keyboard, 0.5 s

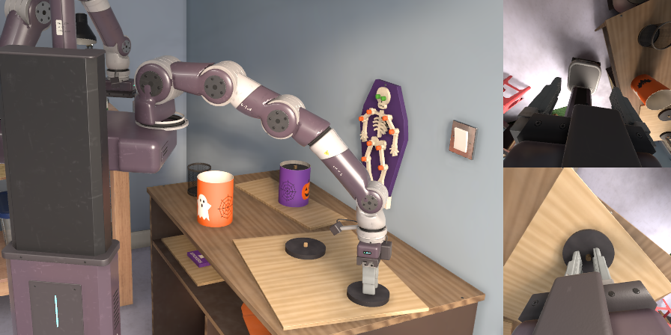R 307 769 1378, 7 100 -2, -35 0 -94, 24. L -383 533 1930, 0 100 0, 100 0 -10, 94. Base. Camera 807, 1 33 94, 100 -3 0

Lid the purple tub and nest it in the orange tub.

R> f1 s1 x24
